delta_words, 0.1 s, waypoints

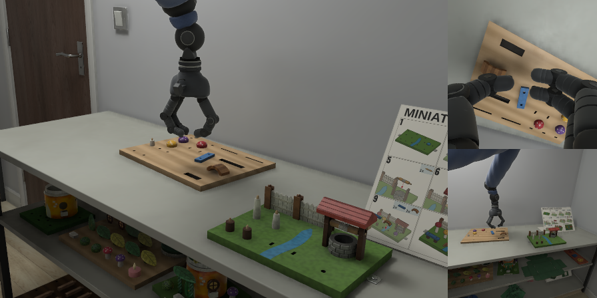R -84 358 1253, 0 100 0, -91 1 41, 23, tips 0 -24 159, 15 21 160, -15 22 160. Base. Camera 475, 1 30 95, 100 -2 0

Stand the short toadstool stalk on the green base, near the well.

R left 41 down 1 away 69 cw 1 close 1t500500500i500500500m500500500 B500500500
